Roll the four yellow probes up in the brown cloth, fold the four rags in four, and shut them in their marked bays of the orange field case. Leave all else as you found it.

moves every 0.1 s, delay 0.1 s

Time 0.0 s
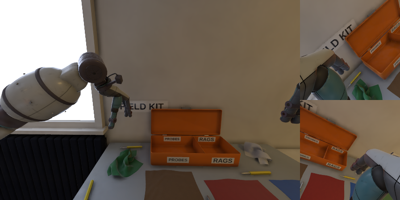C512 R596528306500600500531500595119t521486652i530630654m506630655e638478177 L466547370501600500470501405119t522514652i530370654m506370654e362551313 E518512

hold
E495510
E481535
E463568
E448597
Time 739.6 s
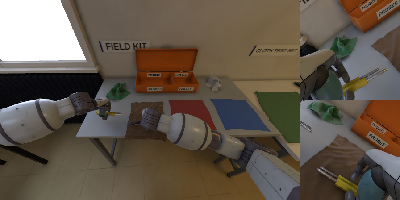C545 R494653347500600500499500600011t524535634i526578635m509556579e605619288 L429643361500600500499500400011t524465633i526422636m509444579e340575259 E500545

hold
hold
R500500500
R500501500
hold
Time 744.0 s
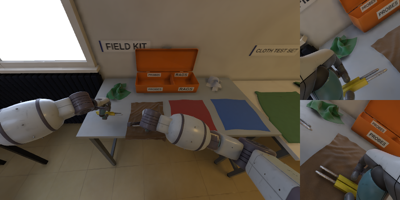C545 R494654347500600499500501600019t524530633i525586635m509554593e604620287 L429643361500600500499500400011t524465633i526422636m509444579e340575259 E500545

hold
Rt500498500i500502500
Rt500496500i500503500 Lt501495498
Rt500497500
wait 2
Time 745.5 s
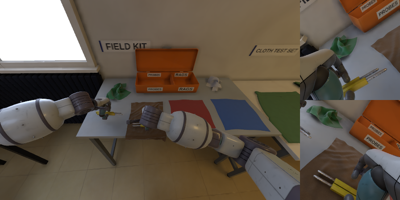C545 R494647347500600501499499600024t524527633i525589635m509554593e604618289 L429643361500600500499500400011t524465633i526422636m509444579e340575259 E500545

R500489500
R500493500e500495505
R500496500e500496504
hold
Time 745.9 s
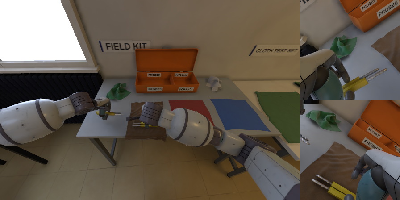C545 R494642346499600501499499600024t524527633i525589635m509554593e604617291 L429643361500600500499500400011t524465633i526422636m509444579e340575259 E500545

hold
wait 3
R503499499501500500500t500499500i500501500 L503500499
R507497498502499500500t500498500i499502500 L507500498
R513496497503498500500t500498500 L513499496
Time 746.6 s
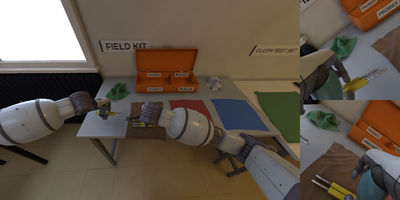C545 R495641346499600501499499600025t524527633i525590635m509554593e605616291 L429643361500600500499500400011t524465633i526422636m509444579e340575259 E500545

R518495496503497500500 L518498495
R523494494504497500500t500497501i500502501 L523498494
R526493493505497500500t500498500 L527499493
R528493493506496500500t499497503i499503504e535486481 L527499493
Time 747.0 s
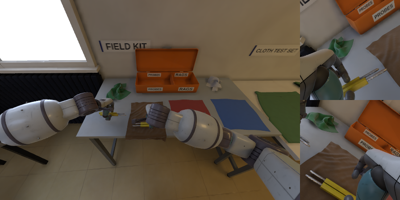C545 R501639345500600506496494600028t524525634i525592635m509554593e613614287 L436642359501600500499500400011t524465633i526422636m509444579e343578262 E500545

R528492493506496501500i499502503e536484480 L528499493
R527492493506496501500t498497505i499503505e535483479 L528498493
R527493493506496501500t499499503i500501502 L528499492
R528494493506496501500t498497505i499503505 L527498493500499501500
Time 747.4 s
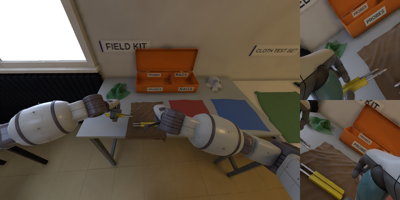C545 R512636343499599514491486599033t523521637i523595640m509554593e627609279 L447642356501600500499500400011t524465633i526422636m509444579e347584268 E500545

R528496490506496501500t499499502i500501501 L527500493e516511518
R528497488507496501500t498496507i498503506 L528501493
R527497487508495502500t501499501i500500501 L528500494
R527498486508495503500t500497506i499503506 L528501493
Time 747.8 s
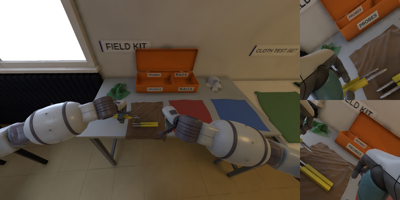C545 R524634339497597524485476596037t521518643i523598644m509554593e641602267 L458642353500600500500500400011t524465633i526422636m509444579e354588274 E500545

R527499485509495503500t501498503i500501502 L528501493
R526500484509496502500t500496506i500502506e533470461 L528502493i501507496
R526501484509496502500t500499502i500501501 L528502493e520512517
R526500485508495503500t500499504i500504505 L528501494500499500500e521510517
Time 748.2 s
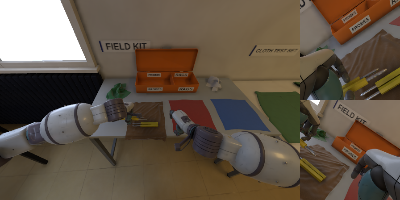C545 R534633334492593535480464591042t522515649i522601650m509554593e654591251 L470642351500600500500500400011t524465633i526422636m509444579e362595281 E500545

R527501486508495503500t499499502i499501501 L527501495
R527501485509495503500t499496503i499503503 L528503494
R526501484508495503500t502497501i500501501 L527506494
R523500485507495502500t502496501i500504501 L522508495
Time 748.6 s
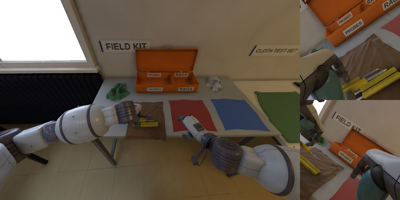C545 R545633329486588546475452584046t521512652i521604653m509554593e664577235 L481643348500600500501500400011t524465633i526422636m509444579e370600287 E500545

R520500488506496502500t500499500i501500500 L517510497
R514501492505497501500t498498500i500502500 L511510498
R509500495503498501500t499498500 L507508499
R504500498
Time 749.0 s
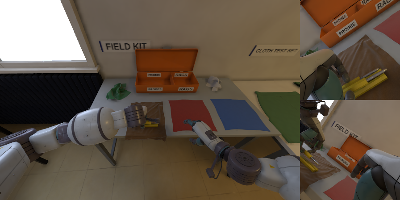C545 R553633324481583553472444578051t522509653i522606654m509554593e669564226 L489647347500600500501500400011t524465633i526422636m509444579e377604289 E500545

R502500499
hold
hold
hold
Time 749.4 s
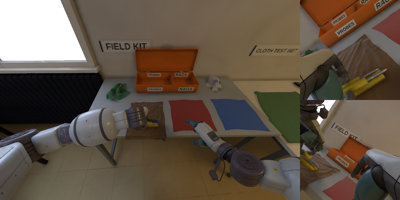C545 R554633323480582554472443577053t522508653i521608654m509554593e669562225 L489648347500600500501500400011t524465633i526422636m509444579e378605289 E500545

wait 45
L500500500
L500501500500498500500
L500503500500497500500e502501502
L500504500500496500500e503501502
L499503501500496500500
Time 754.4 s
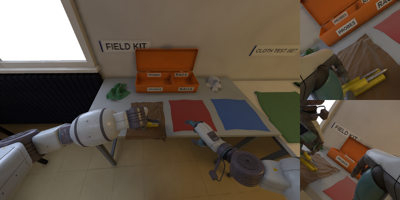C545 R554633323480582554472443577053t522508653i521608654m509554593e669562225 L489649347500600500505500400011t524465633i526422636m509444579e378605290 E500545

L499502500500497500500
hold
hold
hold
hold
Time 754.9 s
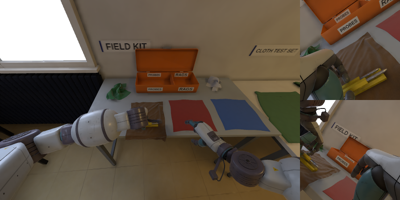C545 R554633323480582554472443577053t522508653i521608654m509554593e669562225 L489650347500600500507500400011t524465633i526422636m509444579e379606289 E500545

hold
L501501501
hold
L500501500
L500501500
hold
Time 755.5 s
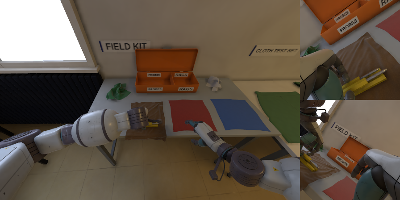C545 R554633323480582554472443577053t522508653i521608654m509554593e669562225 L489650347500600500507500400011t524465633i526422636m509444579e379606290 E500545

L500501500
L500501500
L500502500
hold
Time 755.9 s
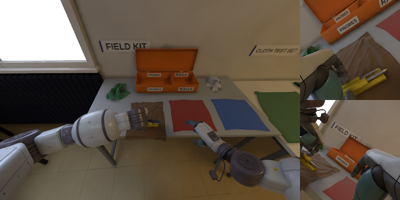C545 R554633323480582554472443577053t522508653i521608654m509554593e669562225 L489651347500600500507500400011t524465633i526422636m509444579e379606289 E500545

L500501500
L500501500
hold
L500501500
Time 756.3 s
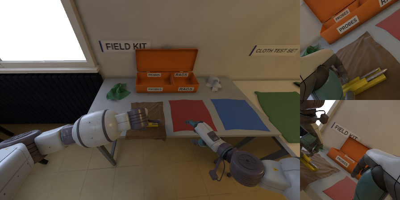C545 R554633323480582554472443577053t522508653i521608654m509554593e669562225 L489651347500600500507500400011t524465633i526422636m509444579e379607289 E500545

L500501500
hold
L501501500
L501502500
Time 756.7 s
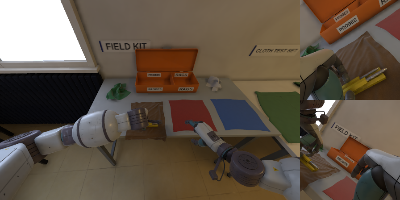C545 R554633323480582554472443577053t522508653i521608654m509554593e669562225 L489652347500600500507500400011t524465633i526422636m509444579e379607289 E500545

hold
L500500500
hold
hold
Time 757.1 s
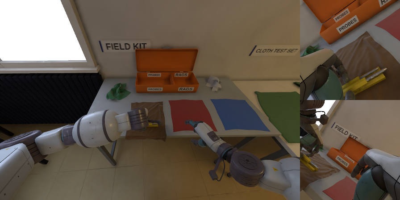C545 R554633323480582554472443577053t522508653i521608654m509554593e669562225 L490652347500600500507500400011t524465633i526422635m509444579e379607289 E500545

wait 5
Lt500496499i501506498
L500500500t500499499i500502499
Lt500501500i500499500
hold
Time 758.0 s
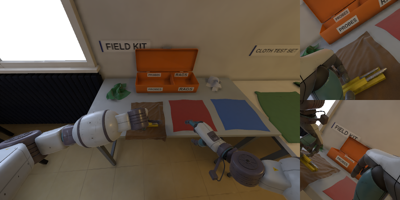C545 R554633323480582554472443577053t522508653i521608654m509554593e669562225 L489652347500600500507500400012t524465633i526422636m509444579e379607289 E500545

L500500500
hold
Lt500502500i500498500
Lt500503500
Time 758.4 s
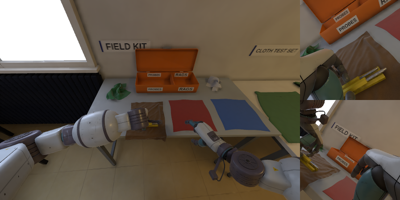C545 R554633323480582554472443577053t522508653i521608654m509554593e669562225 L489652347500600500507500400013t524466634i526421635m509444579e379607289 E500545

Lt500502500
Li500498500m500501502
Lt500498500m500501507
Lm500500507
